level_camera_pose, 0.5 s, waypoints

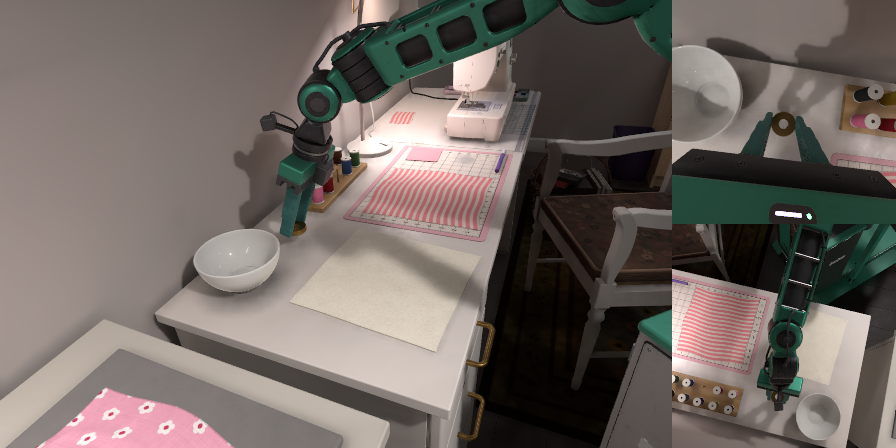R -123 436 752, -31 94 14, 42 0 91, 42. Camera 1241, -4 51 86, 100 8 0
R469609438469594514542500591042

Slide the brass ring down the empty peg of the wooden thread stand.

R478594462469594514542500591032
